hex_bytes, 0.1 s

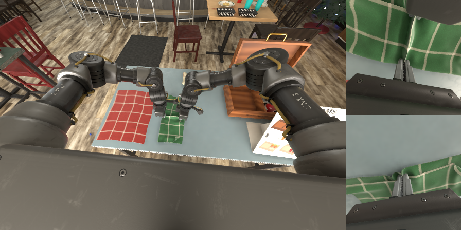R 52 638 347, -11 99 1, -16 -1 -99, 3. L -59 638 363, 7 100 -1, -16 1 -99, 3. Base. Head 6 60. Camera 653, 0 87 50, 100 0 0

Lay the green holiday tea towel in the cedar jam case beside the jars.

7FC8097AC800800800FFF7FE7FE7AB800800800FFF800800800800800
